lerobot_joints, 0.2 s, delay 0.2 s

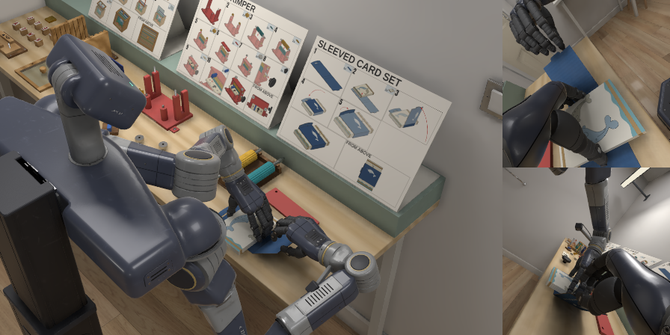R joints 65 25 -52 89 101 -103 -78, 384 -149 915, 0 66 -75, 0 75 66, 16, tips 15 33 123, 21 64 125, 4 64 125, -12 65 122, -27 67 109. L joints -59 88 117 94 -56 -88 -134, 411 2 839, 0 -1 -100, -1 100 -1, 96, tips 15 12 123, 21 -103 125, 4 -103 126, -13 -103 122, -28 -99 105. Torso joints 561. Base. Camera -353 -822 2067, 51 53 -67, 72 -69 -1
{"right_j1.pos": 64.9, "right_j2.pos": 25.2, "right_j3.pos": -51.7, "right_j4.pos": 88.9, "right_j5.pos": 101.2, "right_j6.pos": -102.9, "right_j7.pos": -78.0, "right_grip.pos": 17, "right_thumb_x.pos": 15.0, "right_thumb_y.pos": 33.0, "right_thumb_z.pos": 123.5, "right_index_x.pos": 21.0, "right_index_y.pos": 64.4, "right_index_z.pos": 125.3, "right_middle_x.pos": 4.1, "right_middle_y.pos": 64.2, "right_middle_z.pos": 125.5, "right_ring_x.pos": -12.4, "right_ring_y.pos": 65.0, "right_ring_z.pos": 121.8, "right_little_x.pos": -27.4, "right_little_y.pos": 67.2, "right_little_z.pos": 109.3, "left_j1.pos": -58.7, "left_j2.pos": 87.9, "left_j3.pos": 117.1, "left_j4.pos": 93.6, "left_j5.pos": -56.3, "left_j6.pos": -87.8, "left_j7.pos": -133.6, "left_grip.pos": 100, "left_thumb_x.pos": 15.0, "left_thumb_y.pos": 11.7, "left_thumb_z.pos": 123.1, "left_index_x.pos": 20.8, "left_index_y.pos": -103.4, "left_index_z.pos": 124.9, "left_middle_x.pos": 4.1, "left_middle_y.pos": -102.5, "left_middle_z.pos": 125.6, "left_ring_x.pos": -12.6, "left_ring_y.pos": -103.0, "left_ring_z.pos": 122.2, "left_little_x.pos": -27.5, "left_little_y.pos": -98.8, "left_little_z.pos": 105.1, "t1.pos": 560.6, "forward.pos": 0.0, "left.pos": 0.0, "turn_left.pos": 0.0}

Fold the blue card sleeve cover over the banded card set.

{"right_j1.pos": 65.1, "right_j2.pos": 26.1, "right_j3.pos": -50.8, "right_j4.pos": 88.5, "right_j5.pos": 102.6, "right_j6.pos": -103.8, "right_j7.pos": -77.5, "right_grip.pos": 20, "right_thumb_x.pos": 15.0, "right_thumb_y.pos": 29.5, "right_thumb_z.pos": 124.3, "right_index_x.pos": 21.0, "right_index_y.pos": 64.0, "right_index_z.pos": 125.7, "right_middle_x.pos": 4.1, "right_middle_y.pos": 64.1, "right_middle_z.pos": 125.5, "right_ring_x.pos": -12.5, "right_ring_y.pos": 65.3, "right_ring_z.pos": 121.8, "right_little_x.pos": -27.4, "right_little_y.pos": 67.0, "right_little_z.pos": 109.2, "left_j1.pos": -59.0, "left_j2.pos": 87.6, "left_j3.pos": 117.6, "left_j4.pos": 93.3, "left_j5.pos": -56.4, "left_j6.pos": -86.7, "left_j7.pos": -133.4, "left_grip.pos": 88, "left_thumb_x.pos": 17.0, "left_thumb_y.pos": -29.3, "left_thumb_z.pos": 127.1, "left_index_x.pos": 19.8, "left_index_y.pos": -86.5, "left_index_z.pos": 128.9, "left_middle_x.pos": 4.3, "left_middle_y.pos": -93.2, "left_middle_z.pos": 126.4, "left_ring_x.pos": -12.0, "left_ring_y.pos": -100.6, "left_ring_z.pos": 123.0, "left_little_x.pos": -27.4, "left_little_y.pos": -99.1, "left_little_z.pos": 105.8, "t1.pos": 560.2, "forward.pos": 0.0, "left.pos": 0.2, "turn_left.pos": 0.0}
